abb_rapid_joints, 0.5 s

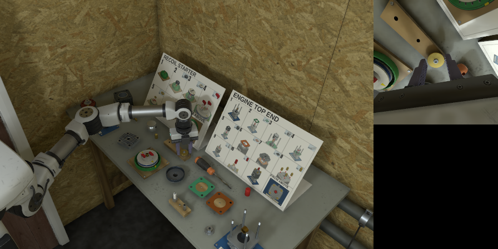R joints -18 97 90 70 83 93 -102, 838 -188 873, 0 0 -100, 76 -65 0, 40. Torso joints 547. Base. Camera 26 -820 1886, 61 46 -64, 60 -80 0
MoveAbsJ [-17.8,97.5,89.5,69.9,83.2,92.9,-101.7], vmax, fine, tool0;
g_MoveTo 40.3;
Set_torso [546.6];
Set_base [0.0,0.0,0.0];

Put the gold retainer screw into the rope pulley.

MoveAbsJ [-17.8,98.4,89.0,69.7,82.6,93.8,-101.8], vmax, fine, tool0;
g_MoveTo 0.3;
Set_base [0.1,0.0,0.0];
